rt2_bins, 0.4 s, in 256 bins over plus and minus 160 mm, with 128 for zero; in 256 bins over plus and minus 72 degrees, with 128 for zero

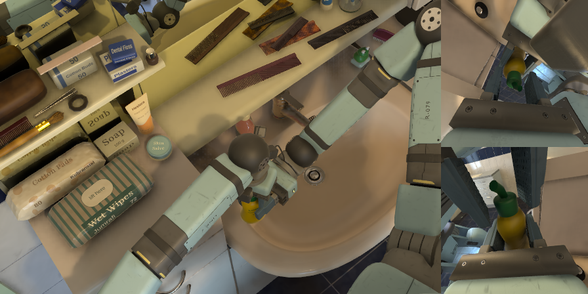R 403 -240 222, 18 98 -9, 98 -18 0, 40. L 402 -243 279, 0 0 -100, -98 -17 0, 44. Camera 112 154 1322, 34 -38 -86, -83 -55 -8

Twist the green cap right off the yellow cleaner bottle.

0 128 128 128 128 128 128 158 128 128 127 128 128 128 206
